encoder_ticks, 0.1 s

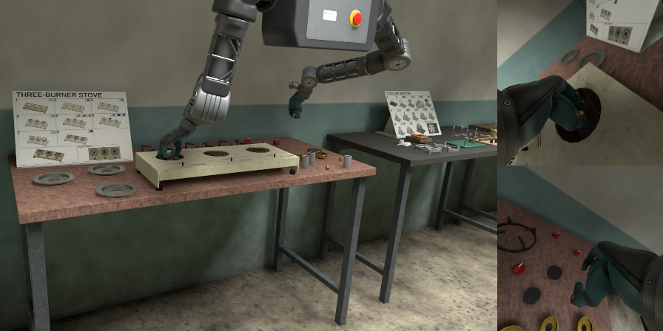R joints 7 64 -37 108 20 -56 71, 478 -397 176, -1 0 -100, 93 -38 -1, 16, tips 17 25 106, 17 69 107, 6 43 75, -10 41 66. L joints 4 11 -29 84 -24 -92 105, 444 242 55, 1 0 -100, -25 -97 0, 8, tips 15 -34 124, 24 -55 126, 6 -59 125, -10 -40 66. Torso joints 588. Base. Camera -932 943 490, 76 -59 -27, -60 -80 6
2128,2777,1632,3273,2270,1406,2854,16,17,25,106,17,69,107,6,43,75,-10,41,66,2098,2175,1719,3006,1771,1006,3240,8,15,-34,124,24,-55,126,6,-59,125,-10,-40,66,588,0,0,2048

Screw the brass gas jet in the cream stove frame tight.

2128,2776,1632,3273,2270,1406,2855,16,17,26,106,17,69,107,6,43,74,-10,41,66,2093,2185,1712,3017,1775,1019,3224,0,16,-44,122,23,-51,123,6,-54,123,-10,-40,63,588,0,0,2048
